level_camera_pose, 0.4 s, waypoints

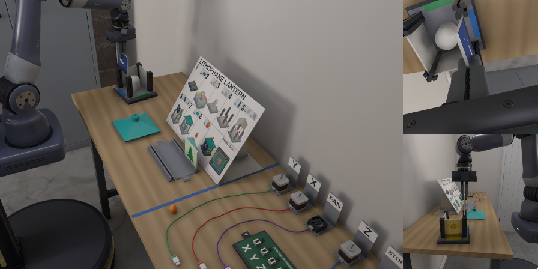R -304 647 1418, -4 100 5, -81 0 -59, 2. Base. Camera 850, 3 59 80, 100 -5 0
R424662604496600505419500441002 B500500500

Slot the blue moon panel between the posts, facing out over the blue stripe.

R424664604496600505419500441000
